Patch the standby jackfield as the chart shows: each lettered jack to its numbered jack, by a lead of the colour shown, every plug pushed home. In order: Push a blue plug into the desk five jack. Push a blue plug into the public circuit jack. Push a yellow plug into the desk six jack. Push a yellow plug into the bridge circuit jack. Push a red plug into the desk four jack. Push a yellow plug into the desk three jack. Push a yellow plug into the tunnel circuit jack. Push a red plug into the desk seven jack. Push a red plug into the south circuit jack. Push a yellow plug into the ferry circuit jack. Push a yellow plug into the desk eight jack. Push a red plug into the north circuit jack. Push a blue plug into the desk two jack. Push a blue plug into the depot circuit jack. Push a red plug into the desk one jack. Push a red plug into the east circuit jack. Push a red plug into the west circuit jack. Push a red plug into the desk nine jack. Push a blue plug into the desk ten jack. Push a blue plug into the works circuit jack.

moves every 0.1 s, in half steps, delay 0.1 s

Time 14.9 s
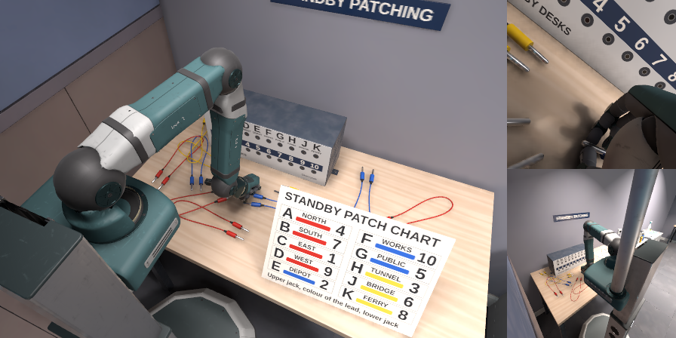C549 R480742424502600503564496577000t518536606i519555608m506543574e470603407

Rt501504497i501496497m500500497
Rt501507496i501494496
Rt501506497m500500497
Rt501507497i501493497m500500497
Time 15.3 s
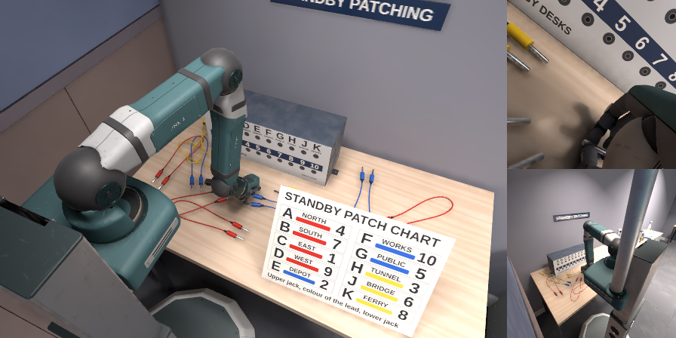C549 R480742424502600503564496577000t518537605i519554606m506543572e470603407

Rm500500497
Rm500500497
Rm500500497
R493498501500498500500t501507497m500500497
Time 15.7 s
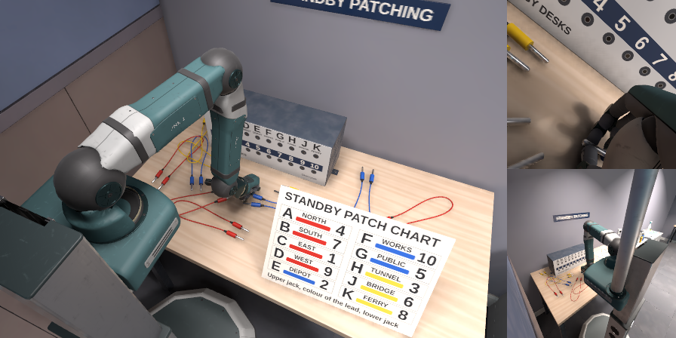C549 R480742424502600503564496577000t518537605i519553607m506544568e470603407

R479488507500494500500
R465484513500490500500i501493497m500500497
R453490518500486500500
R448500518500486500500
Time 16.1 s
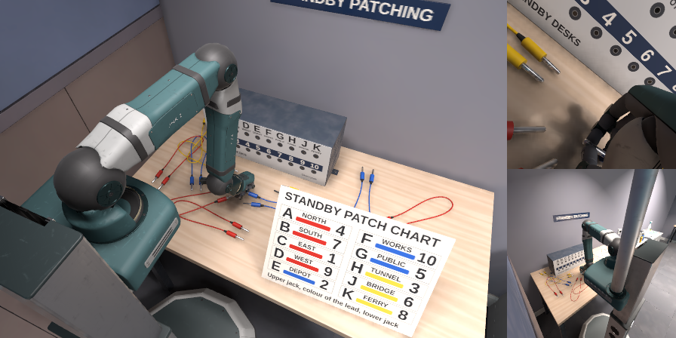C549 R474740426502600503559496580000t518537605i519553607m506544565e467601409

R453508515500488500500m500501499
R465512513500490500500
R482508507
hold
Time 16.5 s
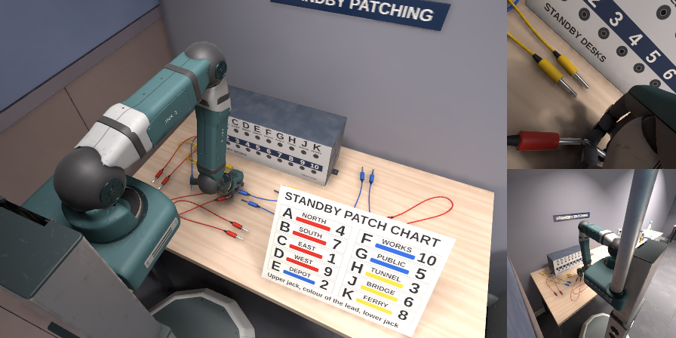C549 R466741429502600503552496585000t517538605i519553608m506544563e461603413

hold
hold
hold
hold
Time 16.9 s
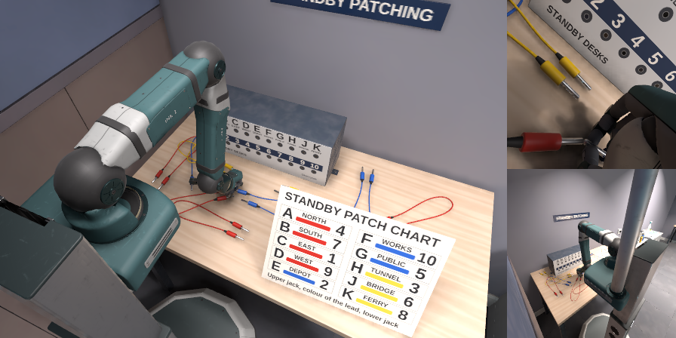C549 R465741429502600503552497585000t517538604i519553608m506544563e460603414

hold
R500500500500500500500
hold
hold
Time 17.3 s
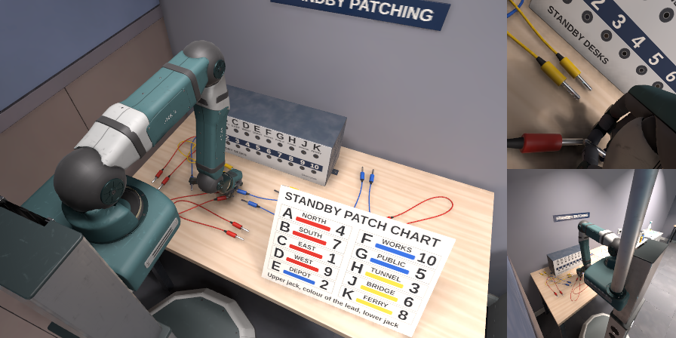C549 R465741429502600502552497585000t517538605i519553608m506544563e460602414

hold
R500500500500500500500t502506498i502492495m500501499
hold
hold
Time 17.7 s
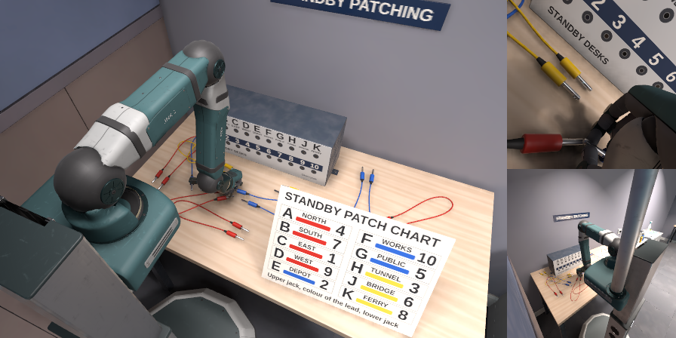C549 R465741429501600502552497586000t518538605i520553608m506545563e460602414

hold
hold
R501502499t500503499i499496497
R501504499t499500500i499500500
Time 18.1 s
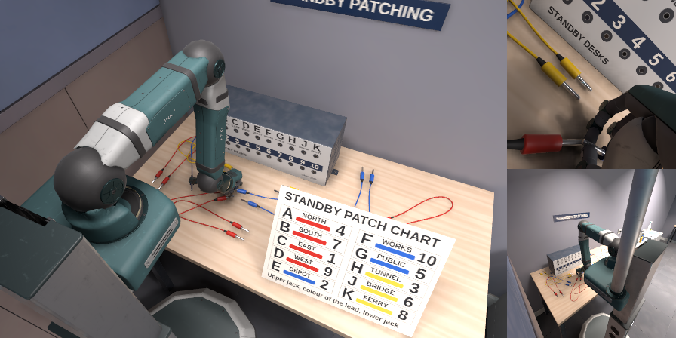C549 R465741429502600502552497585000t518537605i522553608m506545562e460602414

R501506499501500499500t500498500i500502500
Rt500496500i501504500
Rt500490500i501513499m500499503
Rt499485502i499517499m500498507
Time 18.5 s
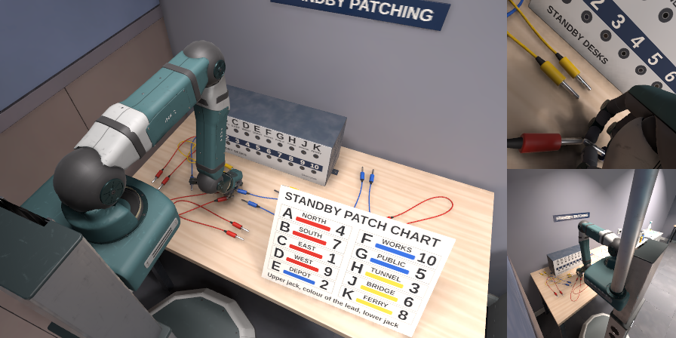C549 R465741429502600503552497585000t518536604i522556608m506545562e460602414

Rt500484503i497511500m500498507
Rt500485503m500499507
Rt501489501i497499500m500500505
Ri498499500m500500504
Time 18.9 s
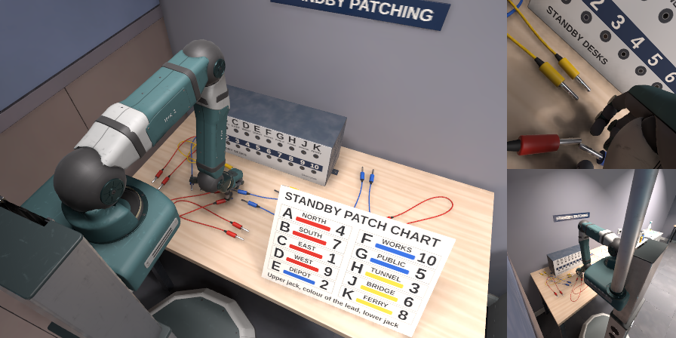C549 R465741429502600502552497585021t516521606i519570608m506543571e460602414

Rt502496500
Rt503498500
Rt504500500m500500501
Rt504501500
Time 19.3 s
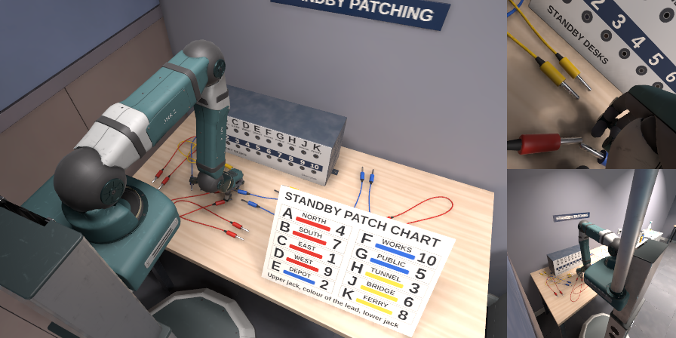C549 R465741429502600502552497586024t516517606i518569608m506543574e460602414

Rt504502499
R500506497t504503499
Rt503503499
Rt502503500
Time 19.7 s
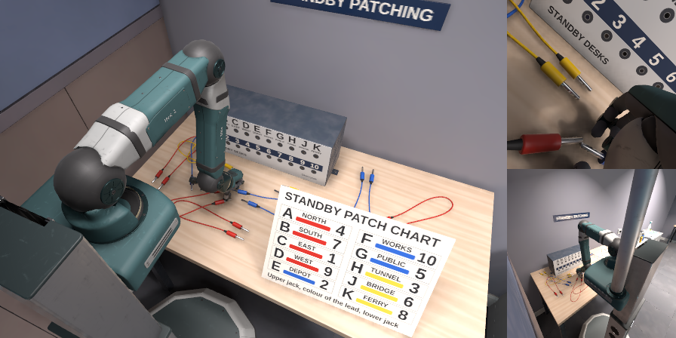C549 R465741429502600502552498586021t519520606i518569608m506543574e460602414

Rt501503500
Rt500502500
Rt499502500
Rt498501501
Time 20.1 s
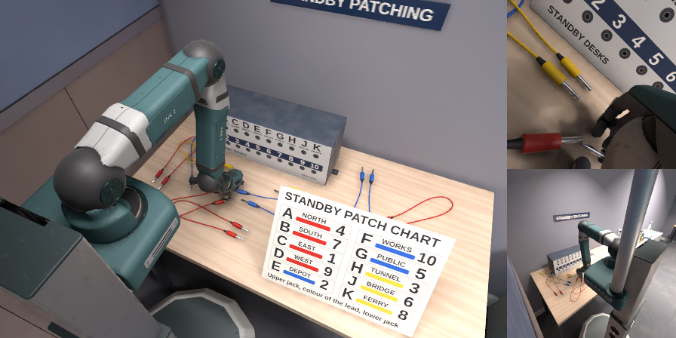C549 R465741429502600502552497585018t520523605i518569608m506543574e460602414

Rt497500501
Rt497500501
R500494500t499501500
R500482500
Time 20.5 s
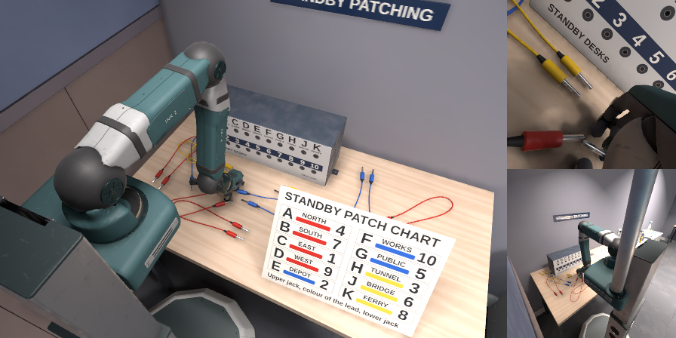C549 R465742429502600503552497585017t517524606i518569608m506543574e461603414

R500480500
Rt500501500
hold
hold
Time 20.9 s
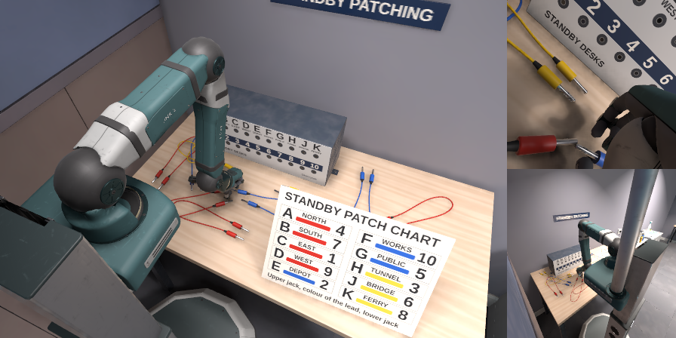C549 R465739429502600503552496585016t517525606i518569608m506543574e460600413

R500482500t500501500i500498500
R506466494500502500500t500504499i500496499m500500498
R521466473500510500500t500501500i500499500m500501500
R536476453500518500500
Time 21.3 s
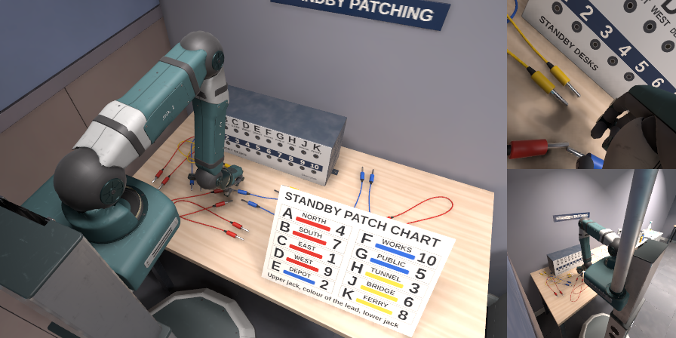C549 R466734428502600503553496585013t517527606i518566607m506543573e460597413

R537486452500518500500m500500501
R530494462500514500500
R518500479
hold
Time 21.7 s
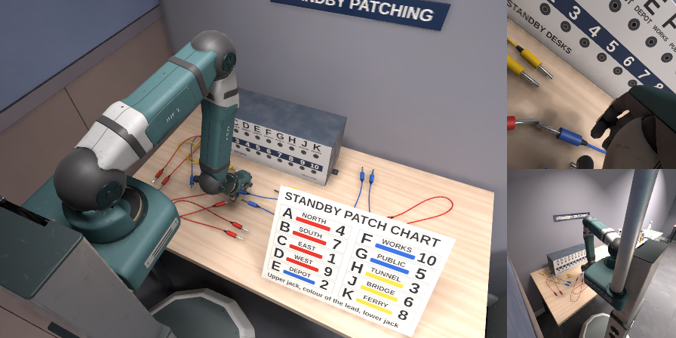C549 R473732419502600503562496578014t517526606i518567608m506544574e467594407

hold
hold
R501512518500496500500
R503524537500494500500
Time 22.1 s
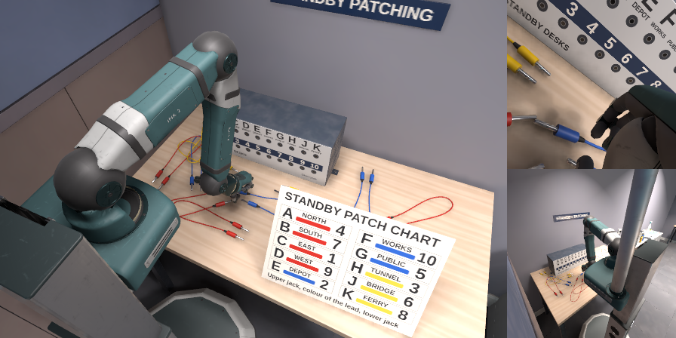C549 R473732419502600503562496578014t517526606i518567608m506543574e468594406

R503534540500494500500
R501536530500496500500
R500534517
R500530506
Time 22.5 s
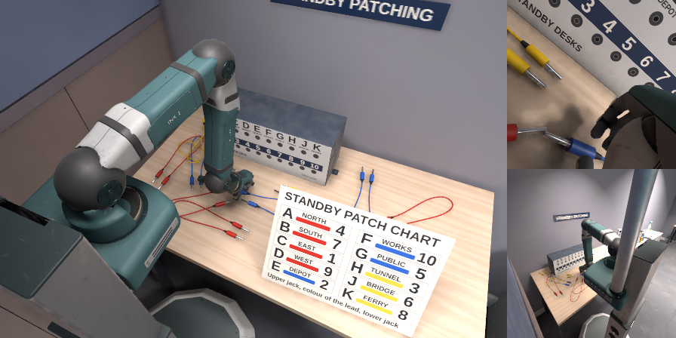C549 R474739426502600503559496580014t517526606i518567608m506543574e466599409

R499518501
hold
Rt500499501
hold
Rt501504501i500495500
hold
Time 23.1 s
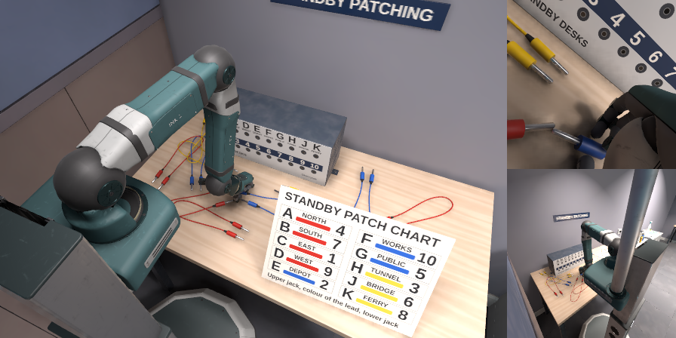C549 R474742426502600503559496581014t517527606i518567608m506543574e466603410

R501500501
Rt501503500i501495500
Ri500495500
Rt500502500
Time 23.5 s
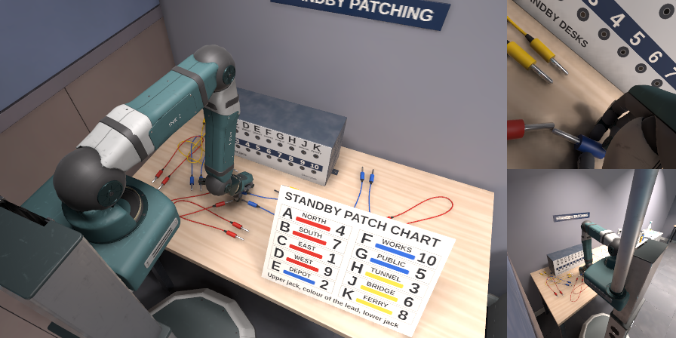C549 R474742426502600503559497581008t517530606i518562608m506543574e466603410

Rt500499500i500499500
Rt500500499i500499499
Rt500503499i501497498m500500497
Rt501504499i501496498
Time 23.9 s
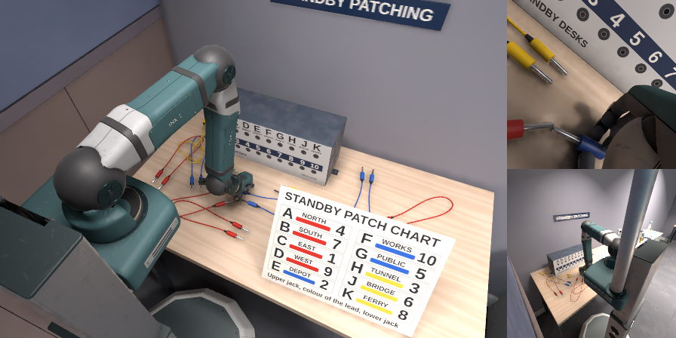C549 R474742427502600503559496581006t518531606i518559608m506543574e466603410

Rt501505499i501495498m500500497
Rm500500497
Ri501495498m500500497
Rt500504498m500500497
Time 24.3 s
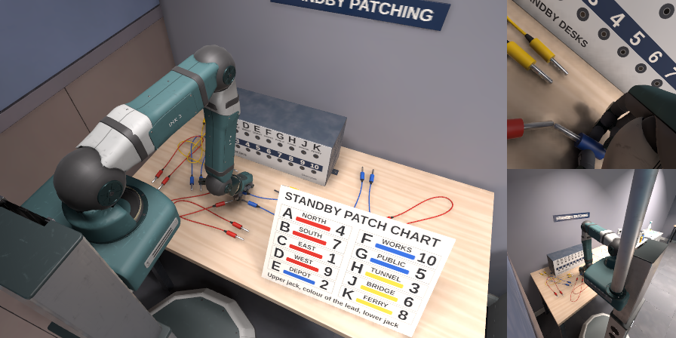C549 R474742427502600503559496581004t518533606i519558607m507543570e466603410

Rm500500497
Rm500500497
hold
Ri500494498m500500497
hold
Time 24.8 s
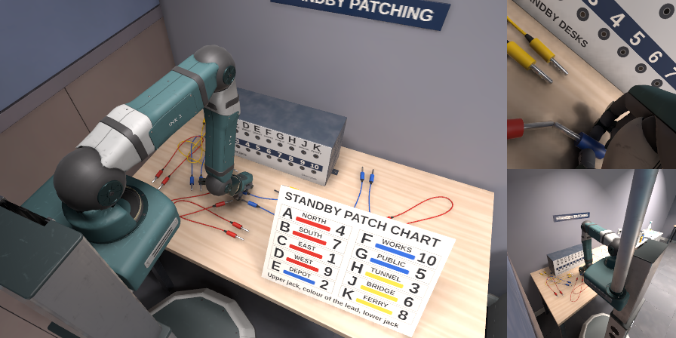C549 R474742427502600503559496581003t518533606i519559608m507543566e466603410

hold
Rm500501499
R500500500501504501500
R500500497506510506500
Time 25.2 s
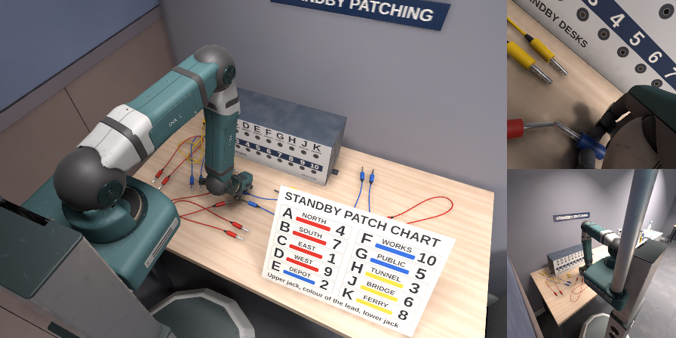C549 R474742427502600503559496581003t518533606i518559608m507544564e466603410

R500500497508518511500
R501500499511524514500
R500500500514526514500
R500502500516526513500
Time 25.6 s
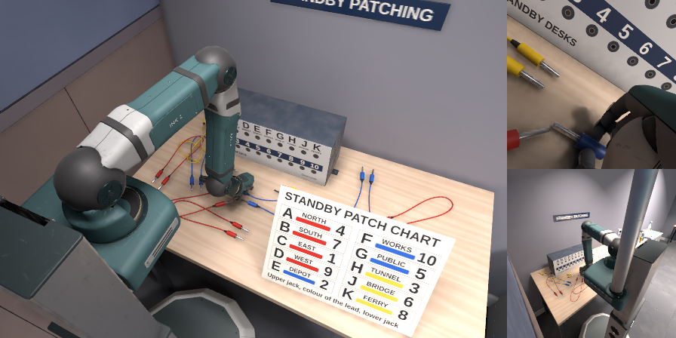C549 R474742427496600509569496573003t518533606i518559608m507544563e467604409

R500502497516526513500
R500502497516524513500
R499502499518524513500
R499502499520524511500
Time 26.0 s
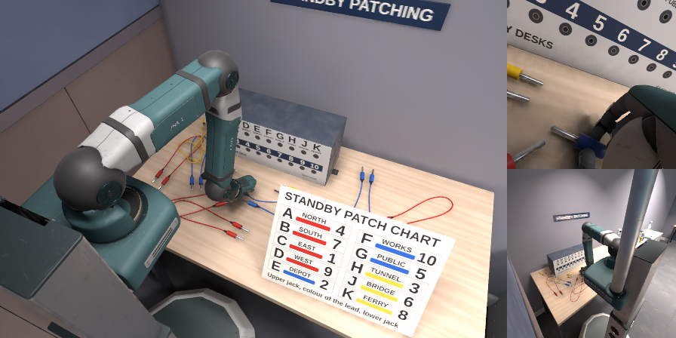C549 R473742427489597522581496558003t518534606i518559608m507544563e468606409

R500502497520524511500
R500502497521524510500
R499502499523522511500
R499502499524522510500
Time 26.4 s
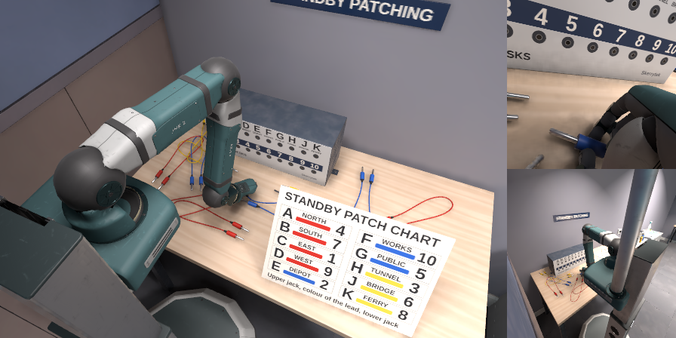C549 R473742427486591538591496542003t518534606i518559608m507544563e469610409

R501502499525520509500
R501504499527520507500
R499504499524518507500
R499504499523514506500
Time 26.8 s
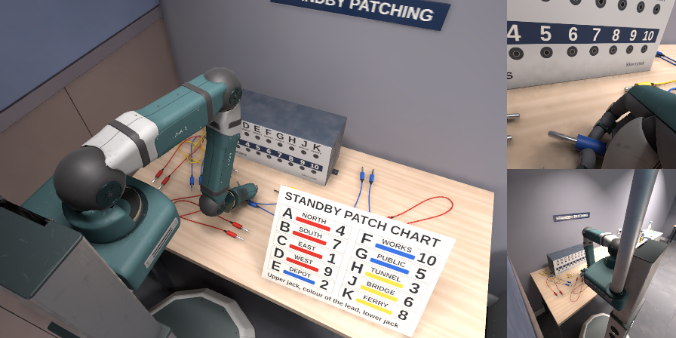C549 R473742428488582556596496526003t518534606i518559608m507544563e469617408

R499504499517510503500
hold
hold
hold
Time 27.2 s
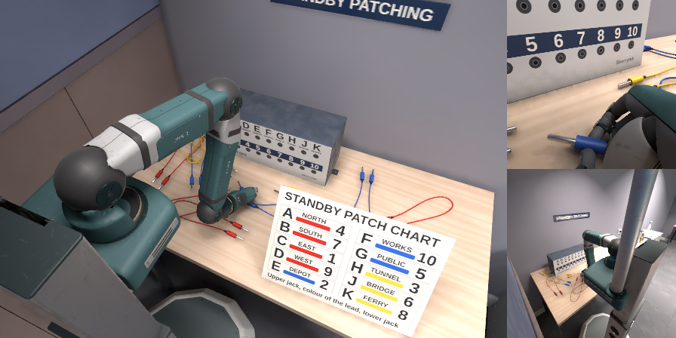C549 R473742428490574566598496519003t518534606i518559608m507544563e469622408

hold
hold
Rt500505498i502492496
R500498500t500512494i503486491m500500501
R500482500t502519489i505480486
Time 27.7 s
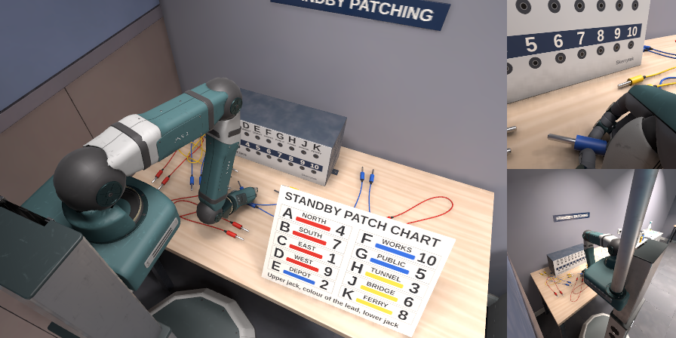C549 R473742428490574566598496519003t518534606i518559608m507544563e469622408

R500460500t502520488i504480485
R503436500497500500500t503521488i504480487m500500499
R506418500496500501500
R513402499490500504500m500501499
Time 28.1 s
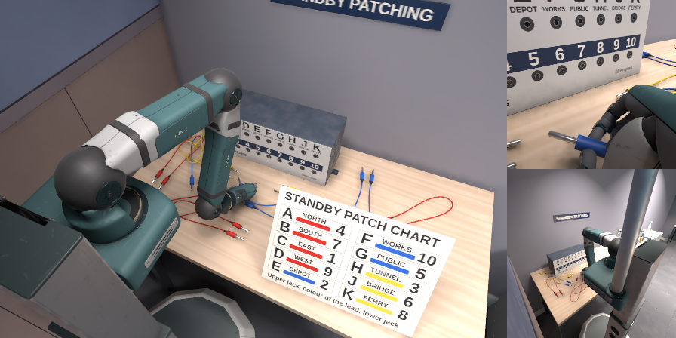C549 R473734428490575566598497519002t517534606i519557607m507544564e469614408

R518388499486500506500
R520382500484500507500
R520382500483500508500
R521380499483500508500
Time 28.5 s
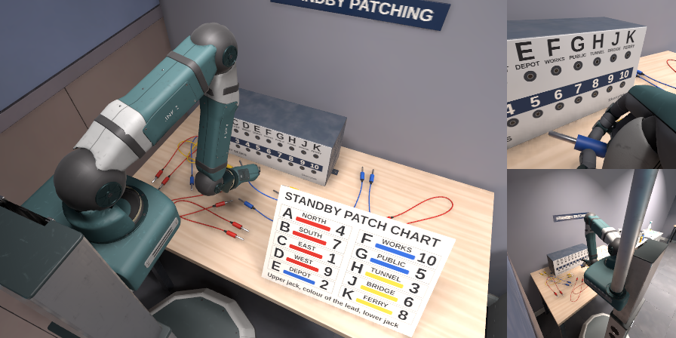C549 R477711427487580559598502519002t517534606i519557607m507545563e468584403

R521380499483500508500
R523378500483498508500
R523378500483498508500
R524378499483498508500
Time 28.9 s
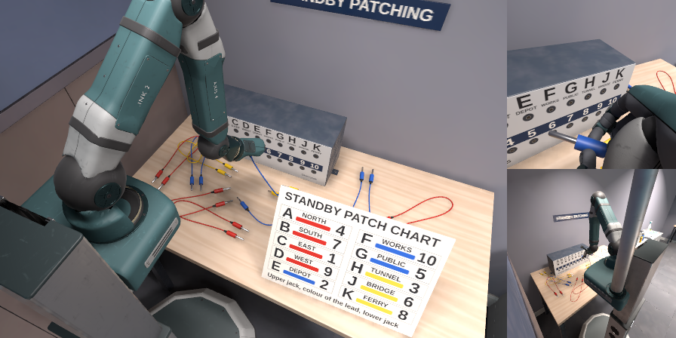C549 R481685427482586549598510518002t517534606i519557607m507545563e456552386

R524380499484500510500
R524378499489504511500
R524378499494510511500
R524380502503520511500
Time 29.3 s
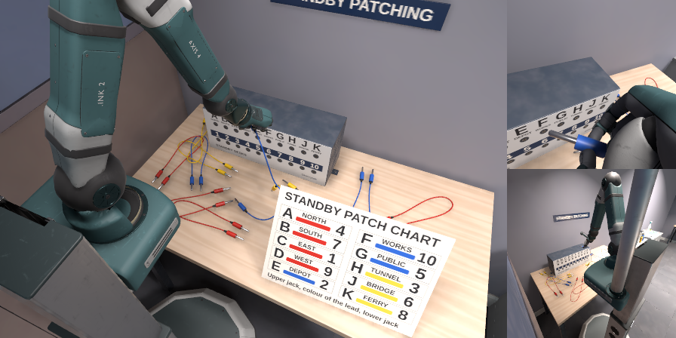C549 R486660426477589540597519515002t517534606i519557607m507545563e439533365

R524380502514532511500
R524382499524542513500
R521390501531548514500
R508434511527544518500
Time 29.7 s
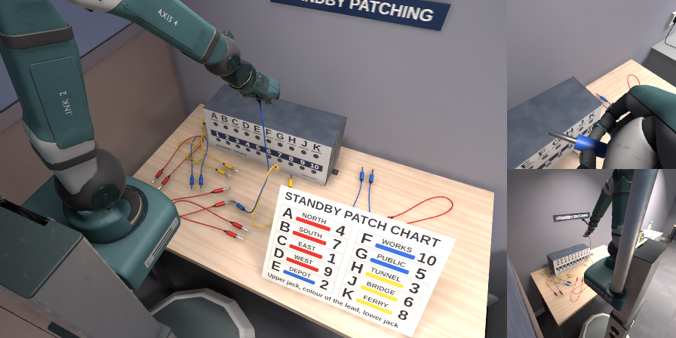C549 R491634426479582553596527496002t517534606i519557607m507545563e424528349

R494486523517532523500
R479546532501514521500
R463588531489496517500
R446602525484486515500
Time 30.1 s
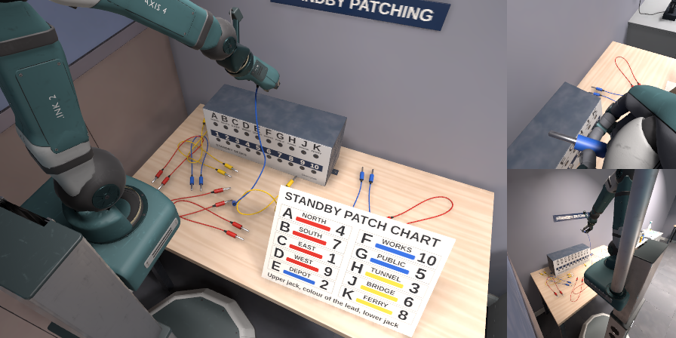C549 R490629430482572567588542478002t517534606i519557607m507545563e423528348

R435600520483484514500
R432598514484486513500
R435600511487488513500
R448606510491496511500
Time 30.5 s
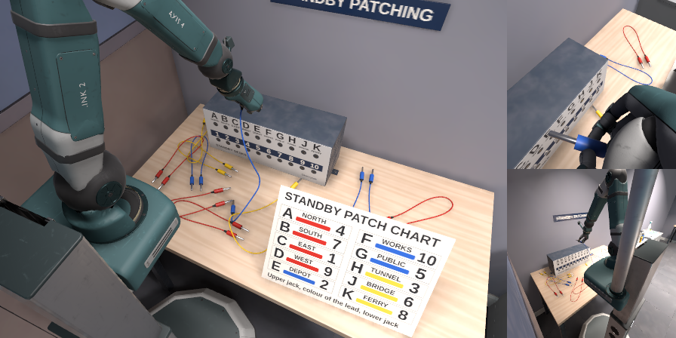C549 R477651434468577556585549481002t517534606i519557607m507545563e432531362

R463614508493504510500
R484616507497512508500
R501618504500518508500
R510620501503522508500
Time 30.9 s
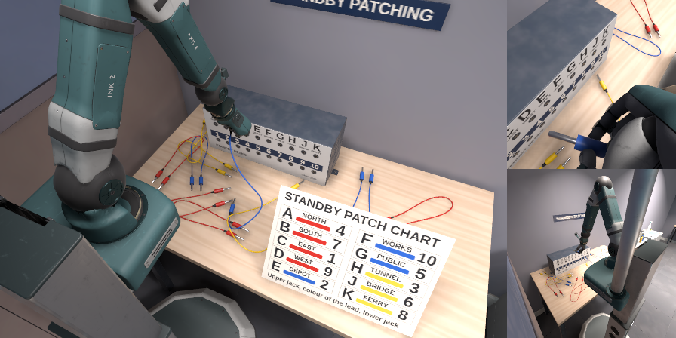C549 R468675436463577552581555477002t517534606i519557607m507545563e442541380

R513620501504524507500t503521486
R516620501504524507500
R516618501504524507500
R517616503504524507500
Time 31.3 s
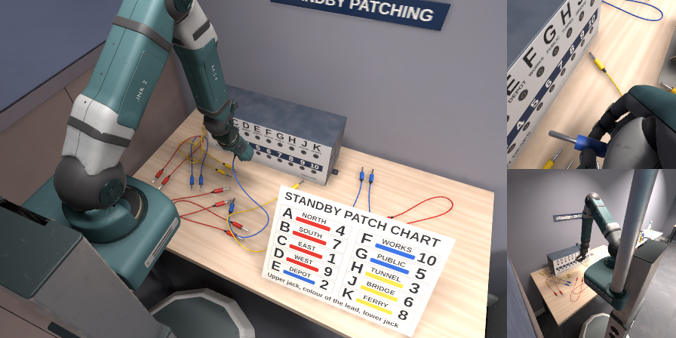C549 R470701437468574559572560465002t518534606i519557607m507545563e454560398

R520610509503522506500
R527586527501516504500
R532560541500510503500
R531534545
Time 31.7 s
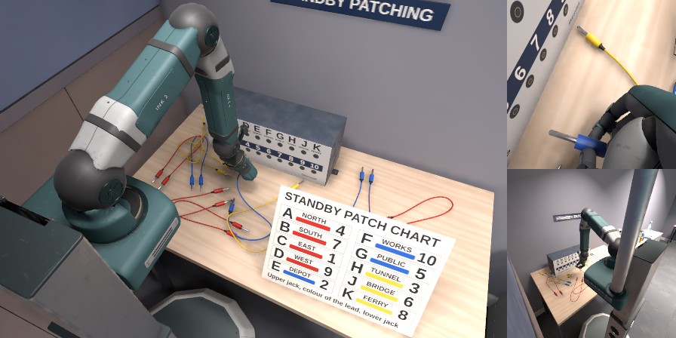C549 R474724441474571565564564456002t518535606i519557607m507545563e461582407

R525516540
R517506523
R507500507501500499500
hold
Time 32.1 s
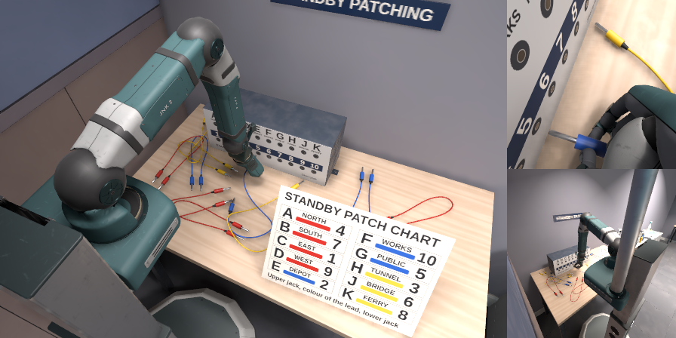C549 R479729449474571566562564455002t518535606i519557607m507545563e461588409

hold
R503500503497500503500
R506498509494502503500
R507498510493502504500
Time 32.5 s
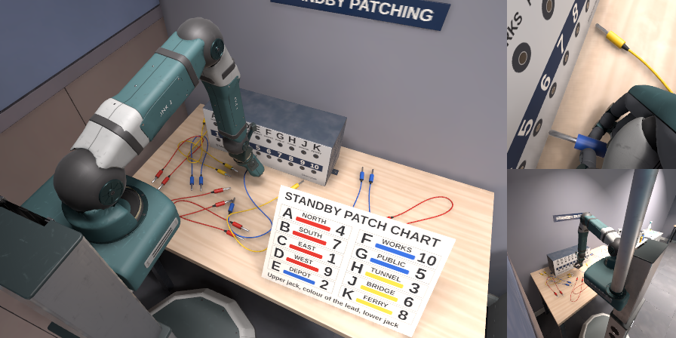C549 R480729449474571565562564455002t518535606i519557607m507545563e462588409

R506498509494500503500
R501500504497500503500
R501500504
R503500506
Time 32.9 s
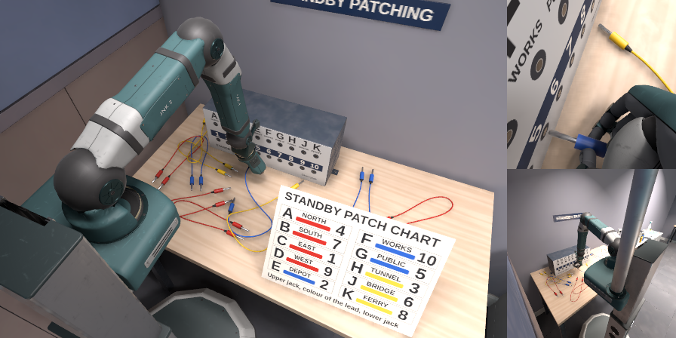C549 R481728451473573563560564452002t518535606i519557607m507545563e461588409

R506500509
R506500511
R506500511
R504500507
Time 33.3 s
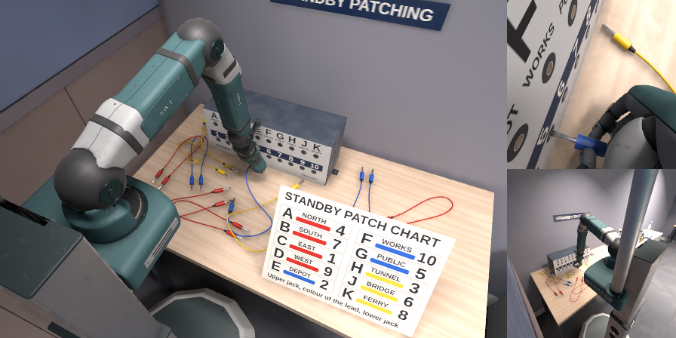C549 R481729453473573563560564452002t518535606i519557607m507545563e461588410

hold
hold
R503498506501500499500
R506498511504502499500
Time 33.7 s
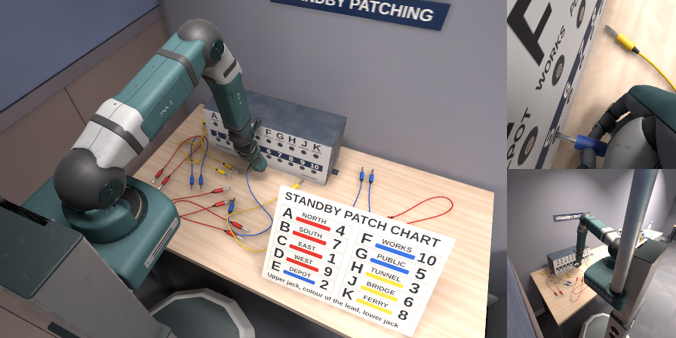C549 R482729454473573563560564452002t518535606i519557607m507545563e461589410

R506500511506502497500
R506498511506502497500
R506498511506504497500
R506498511507504496500
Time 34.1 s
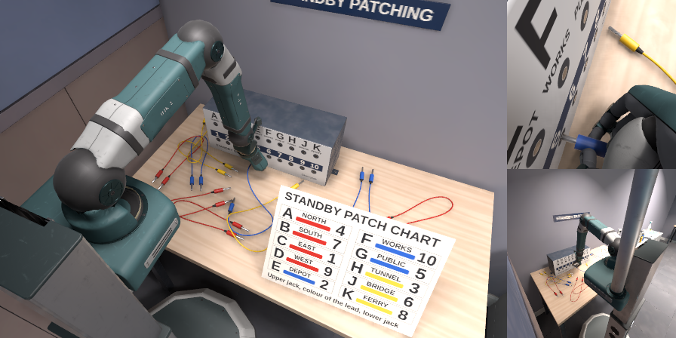C549 R483728455475571566560565453002t517535606i519557607m507545563e461589410

R504498507507502496500
R504498507507502496500
R506498509507502496500
R506498511507504496500
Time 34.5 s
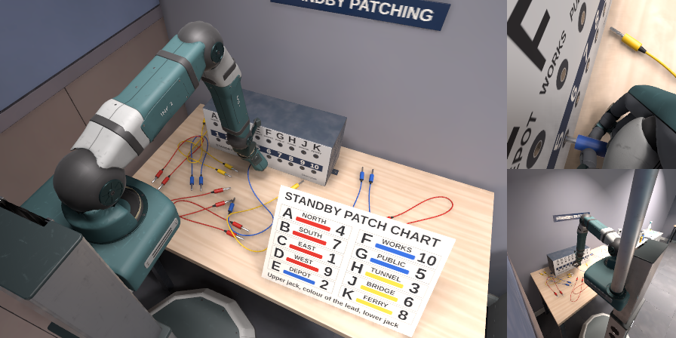C549 R483729456477568569561566455002t517535606i519557607m507545563e461590410

R506496511508504497500
R507496513507502496500
R507498513507502496500
R507498516507502496500
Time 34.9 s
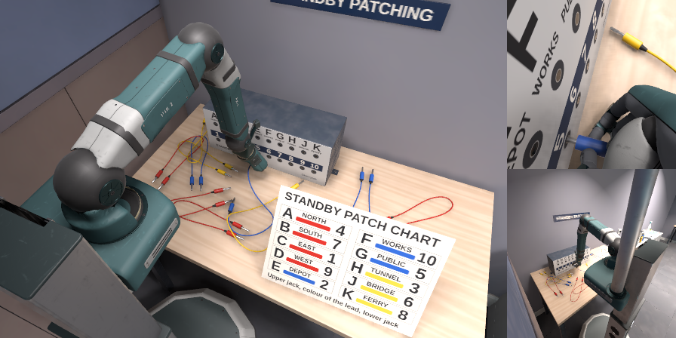C549 R484729457480566573561566457002t517535606i518557607m507545563e461591411

R507496516507502496500
R510496518508502497500
R511496523508504497500
R513496527508502497500
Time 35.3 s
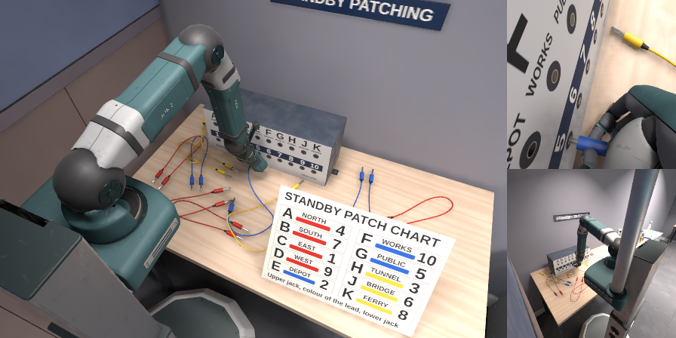C549 R484728458483562576561567459002t516535606i518557607m507545563e461592411

R513496527508502497500
R514496528508502497500
hold
hold
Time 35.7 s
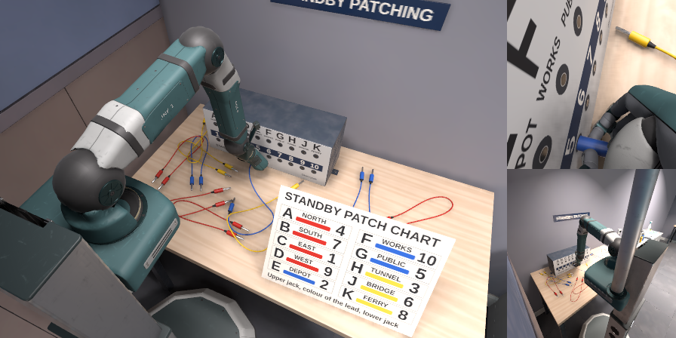C549 R485728460485560579561568460002t515535605i518558607m507546562e461593411

hold
R507496516t502511494i502488494
R504496510t501500500i500499500m500500501
R501498504t500498500i500501500
R499498499501500499500t500495500i500503500
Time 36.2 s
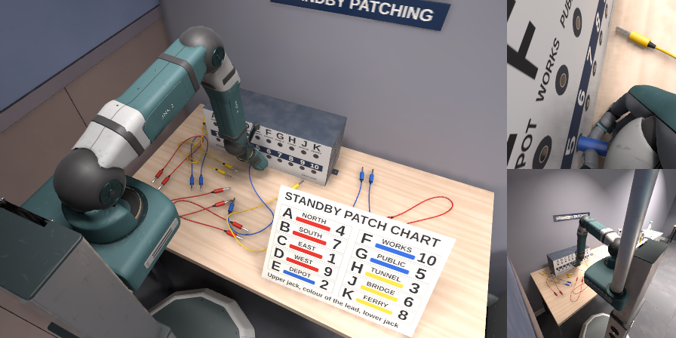C549 R485728460486559579561568460003t515535606i518559608m507546562e461593411

Rt500490500i499510499m500500502
R499498496t501489502i499511499m500497505
R504488484500502500500t501494501m500498506
R509478469500506500500i499503500m500498511
